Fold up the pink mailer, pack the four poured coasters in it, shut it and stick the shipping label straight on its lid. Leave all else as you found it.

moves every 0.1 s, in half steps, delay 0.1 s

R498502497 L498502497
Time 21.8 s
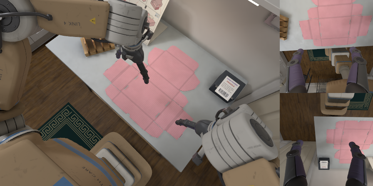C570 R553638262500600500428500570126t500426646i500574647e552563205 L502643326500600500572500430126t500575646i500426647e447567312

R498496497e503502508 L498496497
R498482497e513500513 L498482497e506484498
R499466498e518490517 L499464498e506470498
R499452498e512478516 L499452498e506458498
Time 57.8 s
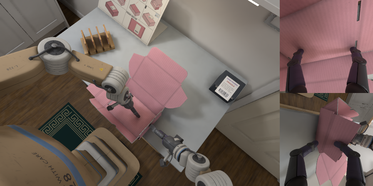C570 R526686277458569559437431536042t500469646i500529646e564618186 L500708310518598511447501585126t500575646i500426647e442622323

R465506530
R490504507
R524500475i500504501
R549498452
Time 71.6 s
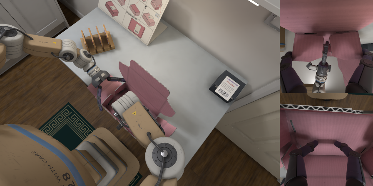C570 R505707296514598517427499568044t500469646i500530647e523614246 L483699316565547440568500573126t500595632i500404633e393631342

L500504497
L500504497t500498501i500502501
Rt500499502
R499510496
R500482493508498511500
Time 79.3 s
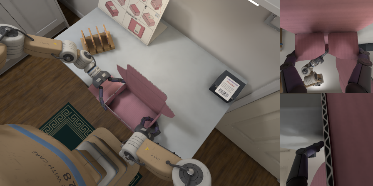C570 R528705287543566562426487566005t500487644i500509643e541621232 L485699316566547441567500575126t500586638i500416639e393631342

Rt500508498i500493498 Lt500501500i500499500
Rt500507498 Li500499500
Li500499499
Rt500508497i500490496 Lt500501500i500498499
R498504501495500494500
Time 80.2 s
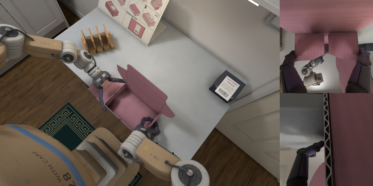C570 R528705287549567557426498567004t500488644i500509644e538627232 L485699316566547441567500575126t500590637i500411637e394631342

R499516498i500493498
R499518498504500495500t500507498i500494498 L500502497
R499516498506500495500
R499516498t500506498i500492497
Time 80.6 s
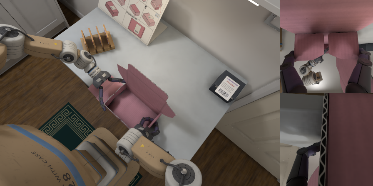C570 R528706287551564557426500567005t500488645i500509644e536629232 L485699316566547441567500574126t500589636i500411637e394631342

Ri500493497
hold
hold
R500510497508500504500t500503499i500497499
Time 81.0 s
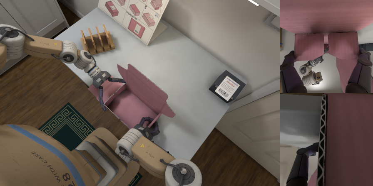C570 R528706287551565557426499567004t500487645i500509644e536629232 L485699316566547441567500575126t500589636i500411637e394631342

R502506496511500512500t500501500i500500501
R502502496513500518500t500498500i500502500
R502492496510498520500t500496500i500504500
R501460494497494530500t500491500i500510500e552428472
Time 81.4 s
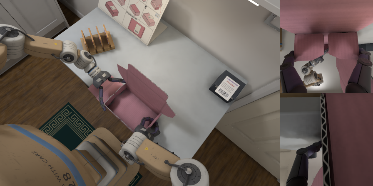C570 R528706287543567560427487567009t500485645i500511645e541620232 L485699316566547441567500575126t500589637i500411637e394631342

R498424491483490537500t500491500i500512501
R496406491475488543500t500494501i500509502
R496410491472488543500i500505502
R499440488466490535500i500502501
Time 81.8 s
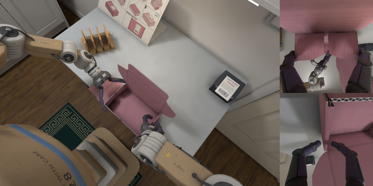C570 R527688285514586548428475565029t500476646i500522646e553602222 L485699316566547441567500574126t500589637i500411637e394631342

R504476485465492523500
R507498485462494516500i500501500
R507502485462494513500
R505502484462494513500e478480528
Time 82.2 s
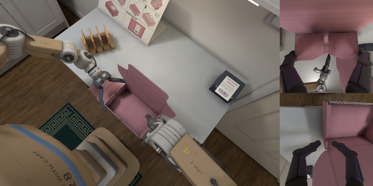C570 R528687282503596527427483566029t500477646i500523646e552596223 L485699316566547441567500574126t500589637i500411637e394631342

R505502484465494513500e478482528
R505502489477496509500
hold
hold
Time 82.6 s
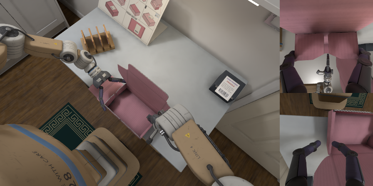C570 R529687279496599511426490567030t500477646i500523646e549594227 L485699316566547441567500574126t500589637i500411637e393631342

R498500497
R498502497
R499514496
R501526494
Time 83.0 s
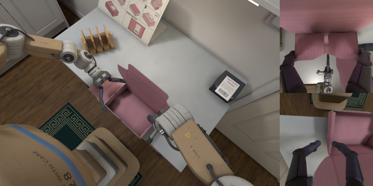C570 R528688279496599511426490567030t500477646i500523646e549594227 L485699316566547441567500574126t500589637i500411637e394631342

R499530496
R500528497502502499500
R502522496
Ri500502503
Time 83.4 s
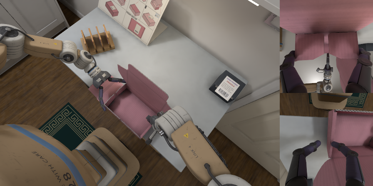C570 R528692279495599512427488567028t500477646i500521644e549597227 L485699316566547441567500574126t500589637i500411637e394631342

Ri500503504 Lt500501499i500499499
R502516493
Ri500504504
Ri500505505
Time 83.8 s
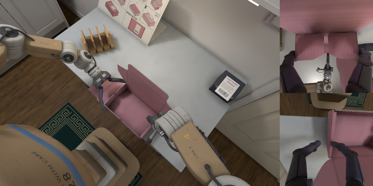C570 R528692279495599512427488567027t500477646i500521644e550597227 L485699316566547441567500574126t500590636i500411636e394631342

hold
Ri500505505
Ri500505504
R502520493i500506504 L487500509502498503500
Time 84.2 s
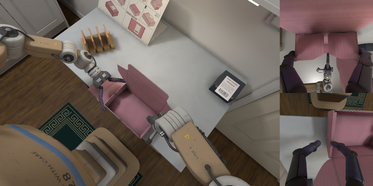C570 R528691279495599513427488567028t500477646i500521646e550597226 L485699316566547441567500574126t500590636i500410636e394631342

R502522493 L468500524504496505500
R502522493496500498500i500507504 L455498533505496506500
L453498534508496507500
L455498533508494507500
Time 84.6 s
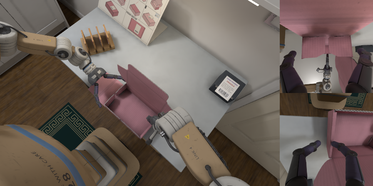C570 R528691279494599513426487567028t500477646i500521646e550597226 L477699322566552445565500576126t500590636i500410636e387628344

Ri500508505 L453500534506494508500
R502504493 L466500525505496506500
R502480493i500509505
R499474496
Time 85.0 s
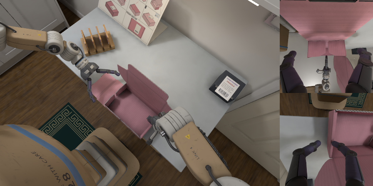C570 R529689279495599511427489567035t500477646i500528650e550596226 L471699328565556449562500578126t500590636i500410636e382625344

Ri500499499
Ri500495497
Ri500494496
hold
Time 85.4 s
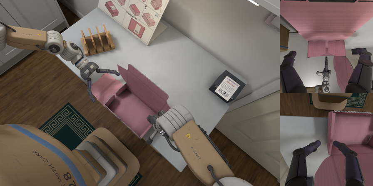C570 R528688279496599511426489567031t500477646i500525648e550594226 L470699327565556449562500578126t500590636i500410636e381625344

hold
R500500497
R503500498
hold
R500502497
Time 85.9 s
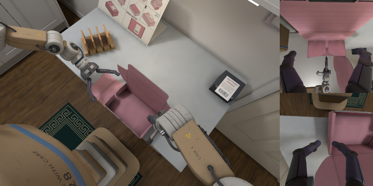C570 R529687279496599511426490567030t500477646i500523647e550594226 L470699327565556449562500578126t500590636i500410636e381625344

hold
hold
R467498522507500492500t500492500i500508500 L482502489503494500500t500493505i500507505
R435496547511500485500t500488500i500512500 L466502478506488501500t500489508i500511508
R420500556513500481500e434496566 L456502473507486500500
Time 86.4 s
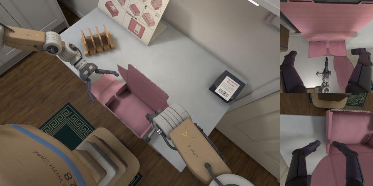C570 R523687284501599515426491566041t500470646i500528647e545594231 L467699326567557452559498581126t500585640i500415640e376624344

R429514552513500483500e433508561 L457502472507486500500t500490506i500511507
R453546534507500490500e449530545 L461502474507486500500t500490504i500513505
R473576520e461552531 L462500476507484500500i500513503
R488588507502500499500e474560519 L461506474506484501500t500493501i500511501
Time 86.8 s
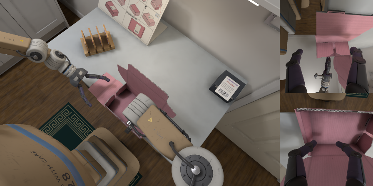C570 R512698292509598519425494566053t500465646i500535647e534600241 L458699320572560465548494587124t500571646i500431647e364623341

R491574502e481550511 L461504477506486501500t500496500i500512500
R494556499 L461508481507486500500t500495500i500511500
R499542498 L461510487507486500500t500491500i500511500
R500524497 L462516488507486500500t500490500i500511500
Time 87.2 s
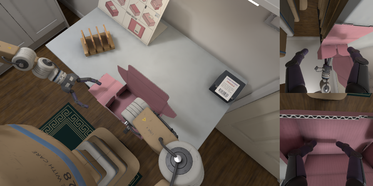C570 R511707293510598520425494566053t500465645i500535647e530608243 L450700318574561474540490591106t500565646i500443647e355621337

L463516490507486500500t500491500i500511500
Rt500499501 L464516492506486501500t500493500i500511500
L464514492506486501500t500493500i500511500
L463514490508484501500t500492500i500511500
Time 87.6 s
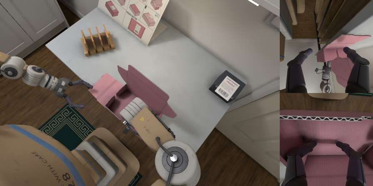C570 R511707293511598519425495566053t500465645i500535647e529608244 L442703316576563484531486594083t500554647i500456647e350620334

Rt500498502 L466514490507486500500t500492500i500512500
L478510494504492499500t500491500i500511500
Lt500491500i500505500
Rt500498502 Lt500491500i500505500
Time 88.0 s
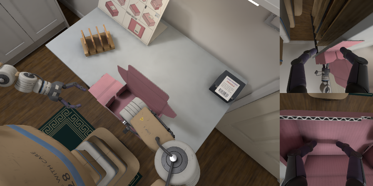C570 R511707293511598519425496566053t500465645i500535647e529608244 L438705316577563492525483595060t500544647i500467647e347620332

Lt500491500
R500516497 Lt500496500i500502500
Rt500497502 Lt500494499i500512498
Lt500494500i500501500
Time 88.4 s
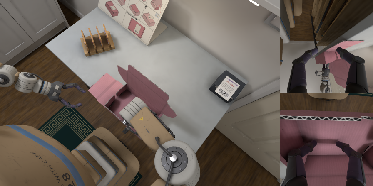C570 R511707293511598519425496566053t500465646i500535647e529608244 L438705316577563491525483595049t500536646i500471647e347620332

L499522496500498500500i500499500
L500560493t500497500
L508576497500498500500
Rt500496502 L516562508501498502500
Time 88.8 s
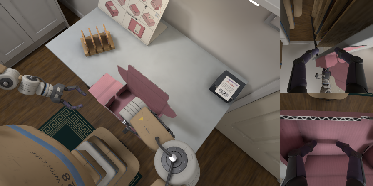C570 R511707293511598519425496567053t500465646i500535647e529608244 L438715315578563492524483596043t500531646i500471647e351628332

L527538523501498502500
L534520532e530510510
L533488528506504501500e519488516
Rt500496501 L522450513514514499500
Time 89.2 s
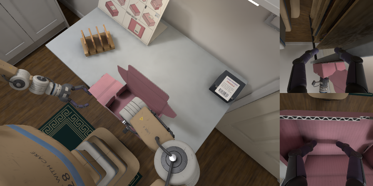C570 R511706293511598519425496567053t500465646i500535647e529608244 L444718321577563493524481595044t500531646i500470647e357631334

L515428504517532500500
L522420509518550501500
L533428521514558502500
L545436531509554506500
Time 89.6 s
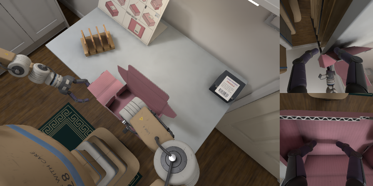C570 R511707293511598519425496566053t500465646i500535647e529608244 L449703323573565477551471581043t500530646i500470647e356620338

L552446537502540509500t500501500
L559452536494522509500t500502500
L554462530483500515500
L541472519469478522500
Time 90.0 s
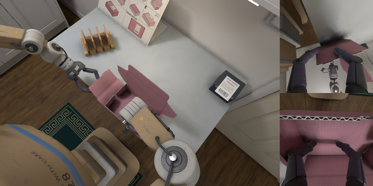C570 R511707293511598519425496567053t500465646i500535647e529608244 L459694330563568463565478572044t500531646i500470647e368617344

L529478513460462530500
Rt500496501 L525480511455454533500
L526482508452450533500
L526486505455448530500t500499500
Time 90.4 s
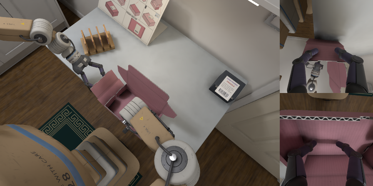C570 R511707293511598519425496566054t500465646i500535647e529608244 L465689333560570460536521591045t500531646i500470647e374617346

L530490503455446530500e522502503
Rt500496502 L531492502456446528500e520498503
L535492497456444528500e521504502
L537494493457444526500
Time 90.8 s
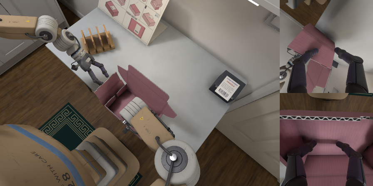C570 R511707293511598519425496566053t500465646i500535647e529608244 L471687334561569461499550587044t500531646i500470647e379618346

L544494485456442528500
L550494481455444526500
L543496481465456520500i500499500
L523500488483478510500
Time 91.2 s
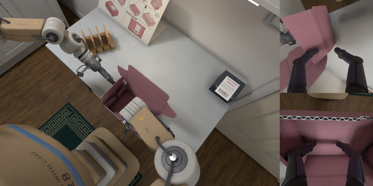C570 R511707293511598519425496566053t500465646i500535647e529608244 L481686331562569464457569558043t500531646i500471646e385621346

hold
hold
L511498487517496503500t500495500i500504500
L524496475531492505500
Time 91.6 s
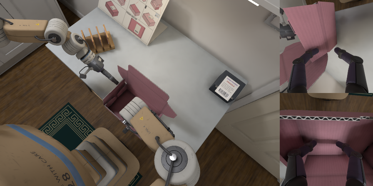C570 R511707293511598519425496567054t500464646i500535647e529608244 L482686330562571467456567560042t500530646i500471646e385621346

L528496470539490506500i500505500
L523500473539490506500t500497499i500504499
L518504477539488506500t500492498i500512497
L515510479538488504500t500486496i500518494
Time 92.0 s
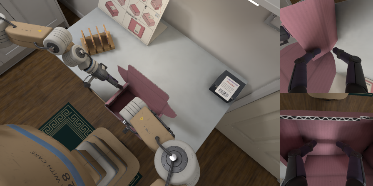C570 R511707293511598519425496566054t500465646i500535647e529608244 L487685326561579496447544573022t500522645i500483644e392621346

L511514482538486504500t500489497i500513496
L510514483538484504500t500506502i500488504e568502492
L507516482538484504500i500479507e581502485
L504520485538482504500i500476507e592512473
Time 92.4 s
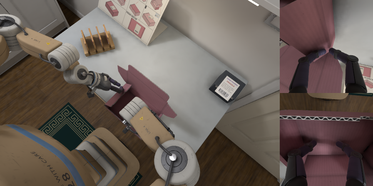C570 R511707293511598519425496567054t500465646i500535647e529608244 L488688324558578523438523575022t500523646i500485644e404623344

L502524486536480506500i500478505
Rt500495501 L503528488535480504500i500480504e612528443
L503536488528484502500i500484503e599522442
L503544490521488502500i500490502e588500448
